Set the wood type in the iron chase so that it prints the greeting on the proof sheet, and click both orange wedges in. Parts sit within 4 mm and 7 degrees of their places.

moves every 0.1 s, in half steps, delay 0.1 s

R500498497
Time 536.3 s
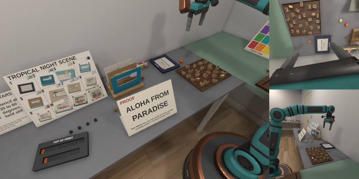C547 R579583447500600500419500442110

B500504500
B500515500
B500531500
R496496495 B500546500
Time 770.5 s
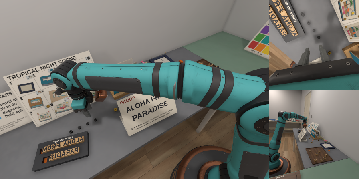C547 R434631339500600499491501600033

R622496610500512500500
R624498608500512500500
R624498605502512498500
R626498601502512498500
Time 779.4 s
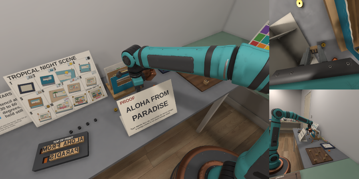C547 R488641371506599492474509596024

R365498423499488498500
R366500420497490497500
R369502416497492497500
R369506411496496499500
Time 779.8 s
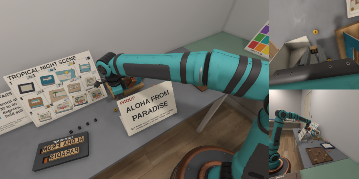C547 R464640357510599492468511594024

R369508406
R370508405496500500500
R369510402
R370510401495502502500
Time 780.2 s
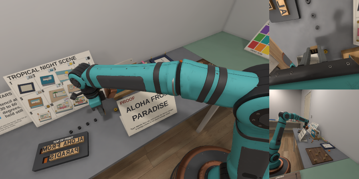C547 R441642341511599491466512593024

R370510400497504503500
R371508401497506503500
R372508403497508503500
R376508404494508504500
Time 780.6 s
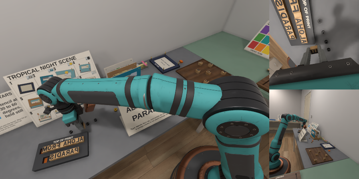C547 R418644323511599489467514593024

R380508407494508504500
R390510413494508504500
R402512421496508505500
R420514428496508505500
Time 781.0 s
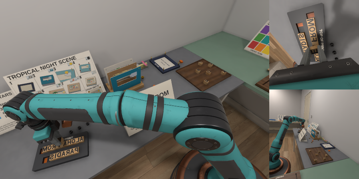C547 R397645307509599486471516595024

R440516436496506505500
R468522451496506505500
R489524464
R503518480
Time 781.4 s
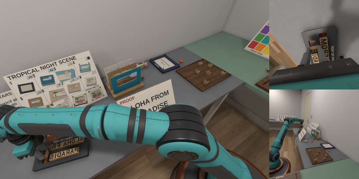C547 R384649295506599484475517595024

hold
hold
hold
hold
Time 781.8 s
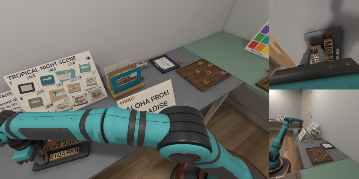C547 R384652292505598483475517595024

R502496499
R504496499
hold
hold
R504496501
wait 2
R504500499
R504506501
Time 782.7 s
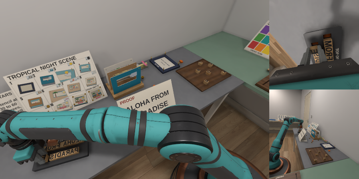C547 R385652292505598483476517595024

R505506503
R502504507
R505502505507500504500
R506504502517500506500
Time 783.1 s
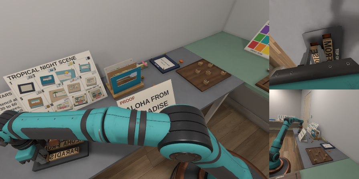C547 R385653293505598483476517595024

R509506496527500507500
R510508494527500507500
R507508496519500505500
hold
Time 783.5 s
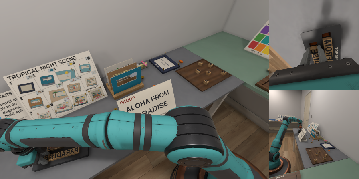C547 R386655293500600498475502597024

hold
hold
R502496499500500500510
R503496497500500500509
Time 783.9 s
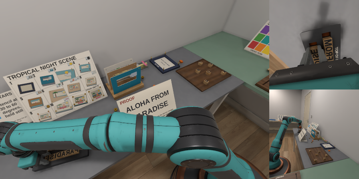C547 R386655293500600500475500597026

hold
hold
R504494501
R516480502499500498500
R531462506
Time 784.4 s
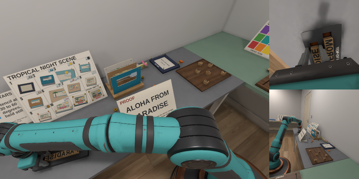C547 R386655293500600500475500597033

R547450518499500498500
R554448537499500498500
R559454561499498498500
R563458576499496498500
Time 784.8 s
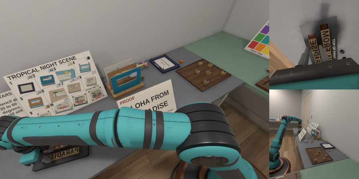C547 R393649296501600499475501597033

R571464591500494500500
R581468599501494504500
R590470607502492509500
R597472610503490511500
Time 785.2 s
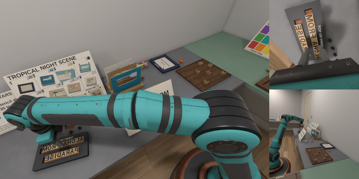C547 R405642311501600499472502596033

R603474610502490513500
R608478609503490516500
R614480608501488517500
R619482604501488517500
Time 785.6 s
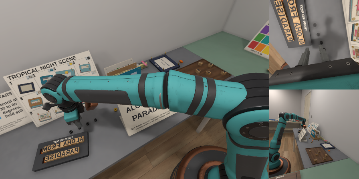C547 R422638330494600499467499594033

R622484600501488517500
R626488595500488517500
R631490591498486518500
R635494585496486516503
